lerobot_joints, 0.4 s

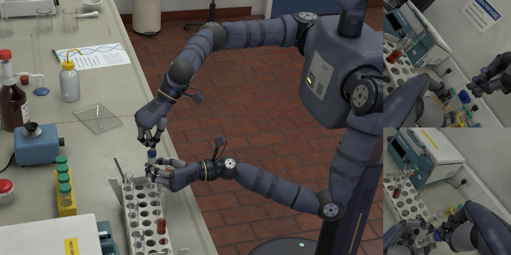R joints 90 2 -84 62 -116 67 -138, 660 96 1125, 0 0 -100, 92 38 0, 0, tips 16 46 122, 25 52 126, 5 46 123, -10 43 55, -22 42 50. L joints 17 14 -29 97 -43 -32 150, 662 99 1055, 77 -64 -1, -64 -77 2, 17, tips 15 -29 124, 23 -60 126, 7 -62 125, -10 -43 56, -22 -41 51. Torso joints 787. Camera 931 1337 2054, -24 -79 -56, -96 26 5
{"right_j1.pos": 90.3, "right_j2.pos": 1.9, "right_j3.pos": -84.0, "right_j4.pos": 62.5, "right_j5.pos": -116.3, "right_j6.pos": 66.8, "right_j7.pos": -138.1, "right_grip.pos": 0, "right_thumb_x.pos": 16.1, "right_thumb_y.pos": 45.6, "right_thumb_z.pos": 122.4, "right_index_x.pos": 25.0, "right_index_y.pos": 51.6, "right_index_z.pos": 126.1, "right_middle_x.pos": 5.2, "right_middle_y.pos": 46.1, "right_middle_z.pos": 123.1, "right_ring_x.pos": -10.3, "right_ring_y.pos": 43.0, "right_ring_z.pos": 55.1, "right_little_x.pos": -22.3, "right_little_y.pos": 42.3, "right_little_z.pos": 50.4, "left_j1.pos": 16.8, "left_j2.pos": 13.5, "left_j3.pos": -29.0, "left_j4.pos": 97.0, "left_j5.pos": -42.6, "left_j6.pos": -32.3, "left_j7.pos": 150.0, "left_grip.pos": 18, "left_thumb_x.pos": 15.2, "left_thumb_y.pos": -29.4, "left_thumb_z.pos": 124.2, "left_index_x.pos": 23.3, "left_index_y.pos": -60.5, "left_index_z.pos": 125.8, "left_middle_x.pos": 6.8, "left_middle_y.pos": -61.9, "left_middle_z.pos": 125.4, "left_ring_x.pos": -10.2, "left_ring_y.pos": -42.5, "left_ring_z.pos": 56.2, "left_little_x.pos": -21.8, "left_little_y.pos": -41.4, "left_little_z.pos": 51.0, "t1.pos": 787.3}

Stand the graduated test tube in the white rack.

{"right_j1.pos": 92.3, "right_j2.pos": 2.3, "right_j3.pos": -83.0, "right_j4.pos": 62.9, "right_j5.pos": -114.9, "right_j6.pos": 68.6, "right_j7.pos": -138.7, "right_grip.pos": 42, "right_thumb_x.pos": 14.7, "right_thumb_y.pos": 17.6, "right_thumb_z.pos": 123.5, "right_index_x.pos": 25.4, "right_index_y.pos": 74.4, "right_index_z.pos": 127.4, "right_middle_x.pos": 5.2, "right_middle_y.pos": 74.2, "right_middle_z.pos": 126.1, "right_ring_x.pos": -9.9, "right_ring_y.pos": 40.6, "right_ring_z.pos": 61.9, "right_little_x.pos": -21.1, "right_little_y.pos": 39.5, "right_little_z.pos": 59.1, "left_j1.pos": 16.7, "left_j2.pos": 13.5, "left_j3.pos": -29.0, "left_j4.pos": 96.9, "left_j5.pos": -42.8, "left_j6.pos": -32.2, "left_j7.pos": 150.0, "left_grip.pos": 25, "left_thumb_x.pos": 15.4, "left_thumb_y.pos": -24.8, "left_thumb_z.pos": 124.7, "left_index_x.pos": 23.6, "left_index_y.pos": -64.5, "left_index_z.pos": 126.1, "left_middle_x.pos": 6.9, "left_middle_y.pos": -66.5, "left_middle_z.pos": 125.7, "left_ring_x.pos": -10.3, "left_ring_y.pos": -42.8, "left_ring_z.pos": 56.1, "left_little_x.pos": -21.2, "left_little_y.pos": -41.0, "left_little_z.pos": 51.4, "t1.pos": 787.2}
